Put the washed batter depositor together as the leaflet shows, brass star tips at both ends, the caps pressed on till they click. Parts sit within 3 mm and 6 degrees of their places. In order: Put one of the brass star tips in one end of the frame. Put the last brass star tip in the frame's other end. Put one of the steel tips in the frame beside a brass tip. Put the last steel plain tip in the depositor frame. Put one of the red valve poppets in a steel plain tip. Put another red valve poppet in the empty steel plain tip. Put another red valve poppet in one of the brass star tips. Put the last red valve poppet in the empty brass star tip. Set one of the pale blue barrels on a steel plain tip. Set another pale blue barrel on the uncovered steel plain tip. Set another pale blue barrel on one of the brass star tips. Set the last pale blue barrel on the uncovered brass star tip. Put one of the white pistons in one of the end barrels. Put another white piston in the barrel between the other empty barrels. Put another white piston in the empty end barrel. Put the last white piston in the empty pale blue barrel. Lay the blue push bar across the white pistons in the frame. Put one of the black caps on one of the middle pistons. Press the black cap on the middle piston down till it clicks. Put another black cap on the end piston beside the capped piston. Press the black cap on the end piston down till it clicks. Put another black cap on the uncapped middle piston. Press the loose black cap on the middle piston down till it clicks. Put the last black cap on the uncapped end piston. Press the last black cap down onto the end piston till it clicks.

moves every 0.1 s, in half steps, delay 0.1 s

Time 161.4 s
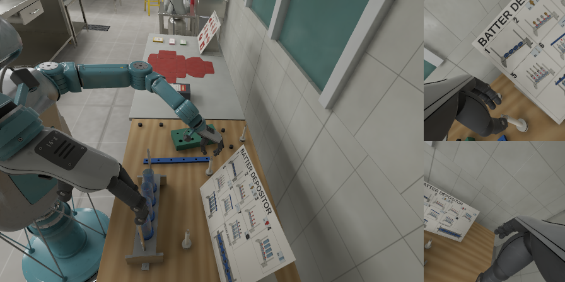C543 R467577295500600500599500485096t515488623i521606624m504606625e405585272 L516672416499600500401499488027t515474624i524432626m507432625e438618463

hold
hold
L499514496
L499530496
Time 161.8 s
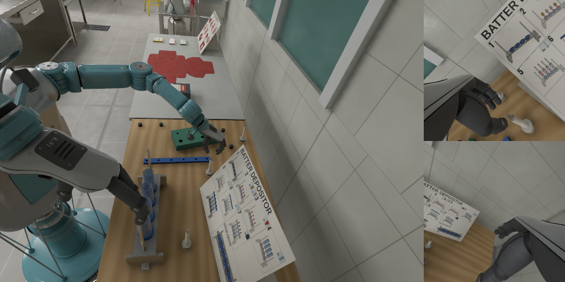C543 R467577295500600500599500485096t515488623i521606624m504606625e405585272 L518673419500600500401500488027t515474624i524432626m507432625e438619464

L499544496
L499550498e500516494
L500552500
L500550500t500498500i500503500m500503500
